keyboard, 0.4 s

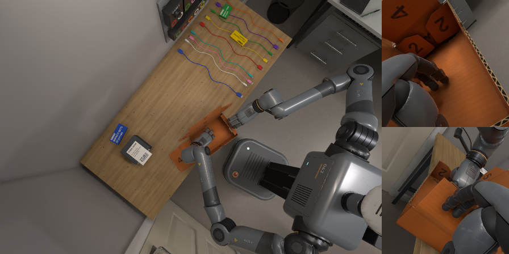R 257 1126 129, -12 99 1, -81 -9 -58, 96, tips 17 -16 120, 28 97 125, 6 98 124, -17 99 121. L 81 1230 22, -2 100 4, -70 2 -71, 85, tips 17 3 123, 28 -98 125, 6 -98 125, -17 -98 121. Base. Camera 2068, 0 100 8, 100 0 0

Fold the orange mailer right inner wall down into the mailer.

R> a30 f16 s18 k2 q1 j6 x31 thumb 0 13 3 index -2 -18 1 middle 0 -17 0 ring 1 -17 0 L> x1 middle 0 1 0
